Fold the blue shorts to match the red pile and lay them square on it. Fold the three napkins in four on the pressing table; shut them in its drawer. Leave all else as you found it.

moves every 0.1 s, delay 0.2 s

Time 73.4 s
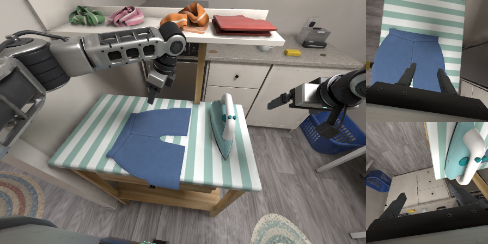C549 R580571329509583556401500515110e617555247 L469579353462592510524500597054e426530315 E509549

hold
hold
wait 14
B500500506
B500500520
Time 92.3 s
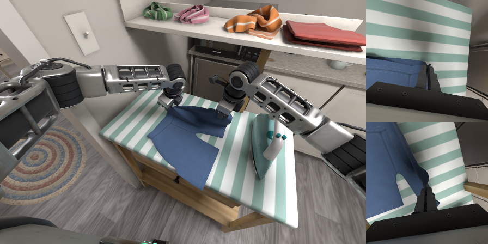C549 R535599347496596526554480582004e585562282 L481605368483591537558479579005e429540314 E509549

R491488484503497499500 L496496491504497497500
R492489484503498499500 L496497491503498498500
R492489485503498499500 L496498492503498498500
R493491486503498499500 L495499492503498498500
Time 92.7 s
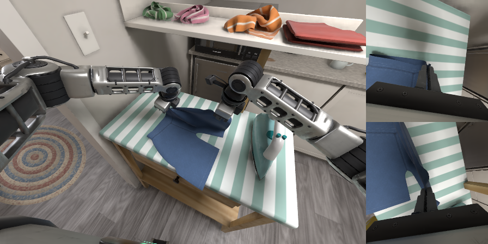C549 R531593340496595531550475583004e587562280 L478603364485589542553471580005e422539313 E509549

R494493489502498499500 L496499494503499498500
R496495492 L498499496502499499500
R497497496500499500500 L499500498
hold
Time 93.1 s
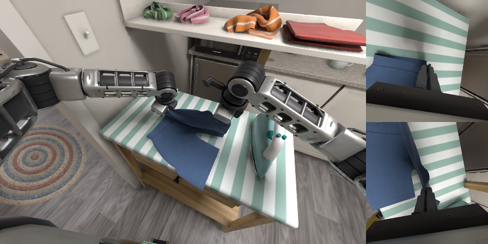C549 R528589334496594534548471583004e588563280 L477602360487588546550466579005e418539311 E509549

R500500500
hold
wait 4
R498501497502500499500 L499501498501500499500
R496502493503500498500 L498501496502499498500
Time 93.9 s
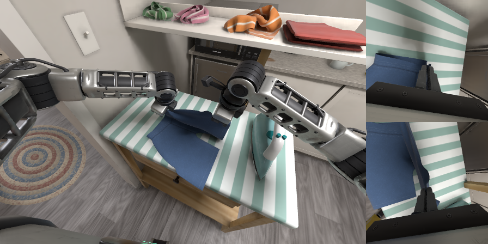C549 R527589334496594534547472584004e588563280 L477602360487588546550466579005e417539311 E509549

R494504488504500498500e501501498 L497502494504499498500
R492505484504499497500 L497502493505500497500
R490507482505499496500 L496503492506499496500
R489508481506500496500 L495503492506499496500
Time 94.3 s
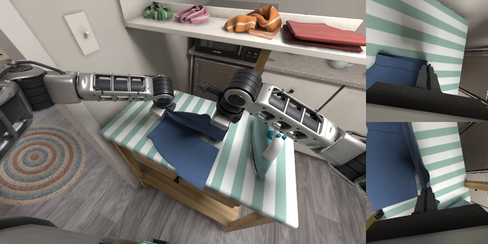C549 R525590330498592539546466582004e588563279 L476603358489586550549461578005e415540310 E509549

R489509482506500497500 L495504492506499496500
R490509482505499496500 L496504491506499495500
R490510482505499496500 L495505491506499495500
R490510482506500496500 L495505491507499496500
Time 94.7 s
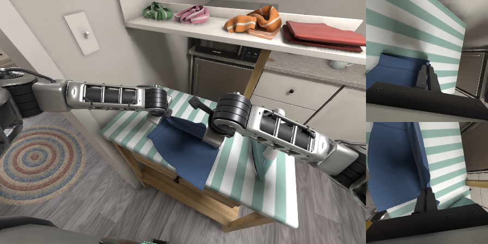C549 R521594322503588546544457579004e586566278 L474604354494582557544451575005e410542307 E509549

R491511483506500496500 L496505492507499496500
R491511483505499496500 L496505492506499496500
R491511483505499496500 L495505492506500496500
R492512483506500496500 L494506491506499496500
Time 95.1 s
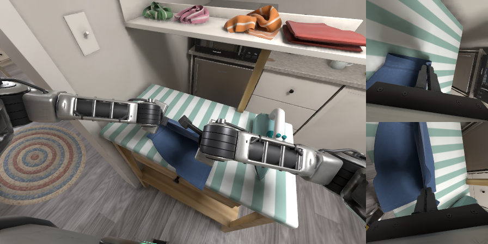C549 R516599314508584554540448575004e582570277 L472606351498576565540441570005e405545304 E509549

R491513484506500497500 L495506492506499496500
R492514484505500496500 L496507492506499496500
R492515484505500496500 L496507492506499496500
R492515485505500496500 L495507492506499496500
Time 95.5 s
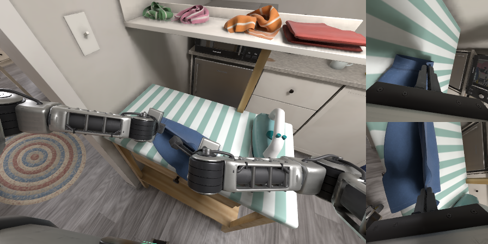C549 R512604307512578561537439570004e578575276 L470609347502569572535432565005e401548300 E509549

R493515486505500496500 L495507493506499496500
R494514487504500497500 L495507494505499496500
R496511490503499498500 L496506495504500497500
R497508493502499498500 L498504497503500498500
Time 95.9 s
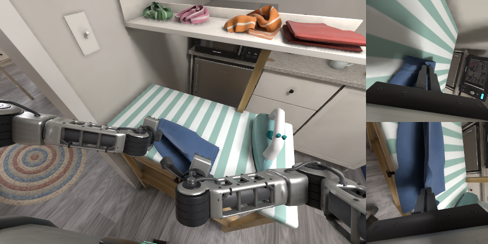C549 R509611300516572567533432565004e572579274 L468612343505563578529425559005e398552296 E509549

R499504496 L499502499
L499500500501499500500
R501501499 L499500501
hold
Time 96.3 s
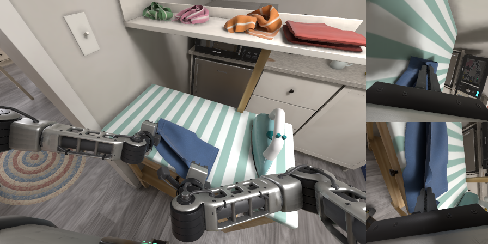C549 R508614298517570569531429564004e569581273 L467614342507560580527422556005e396554294 E509549

R501500499500501500518 L499500501500500501516
R500499497498501500500 L498499500
R498499495495500501511 L497498497500500501518
R496499491491500504500 L495497491499500501500
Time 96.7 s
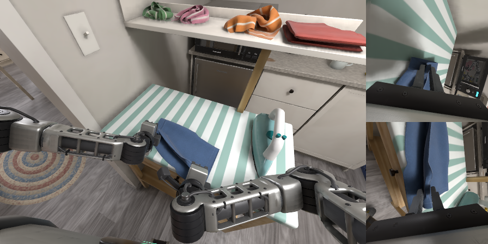C549 R508614297517570569532430563022e569581273 L467614342507560580528422556021e396554294 E509549

R494498486488501506500e500496504 L492497486497500501500
R493497482487500506500e498495506 L490496481496500502500
R492496482486500506503 L489495479495500503500
R494496485486500507500 L491495483494500503500e493490498
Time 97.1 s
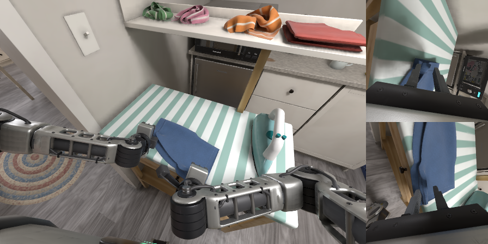C549 R506613293513580558536442573032e569581273 L464612337506562578529424558032e394553293 E509549

R496494490487500507503 L492494490493500504505e496488501
R500492495488500506500 L494492496490500505500
R504489498490500505503e510493504 L495490500488500506503
R507486501491500504500e514486510 L496487502487500506500
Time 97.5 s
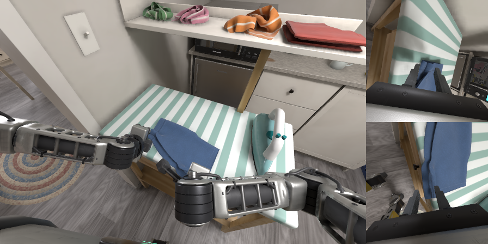C549 R503611287504591540541462583038e570582272 L460610331502570572533432565037e391549291 E509549

R510483503491500504500e517482511 L497484505487500506503
R512482504491500505500e520480510 L499483508488500506500
R513483506492500504504e522479509 L500483509489500506500
R512486507493500503500e519479508 L500486509491499505500
